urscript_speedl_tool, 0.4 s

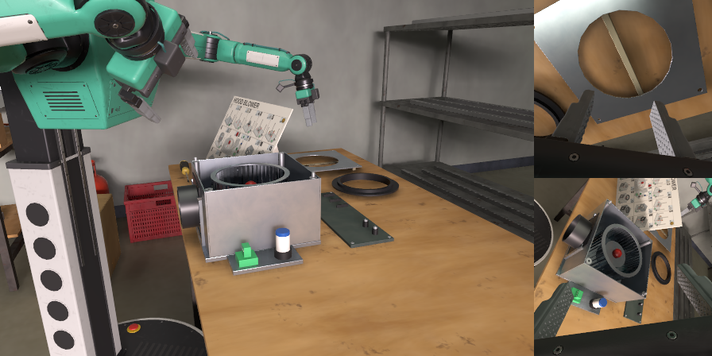R -149 50 653, 8 52 85, 47 -77 43, 110. L 156 272 1522, 19 98 -7, 34 0 94, 60. Base. Camera 439, -1 30 95, 100 3 0

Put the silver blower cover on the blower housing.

speedl(in_tool([0.001, -0.001, -0.002, -0.01, 0.00, 0.01]), a=5) # right
rq_move(0) # right
speedl(in_tool([0.059, 0.099, 0.096, -0.06, 0.21, -0.65]), a=5) # left
rq_move(116) # left
set_base([0.000, 0.000, 0.000])
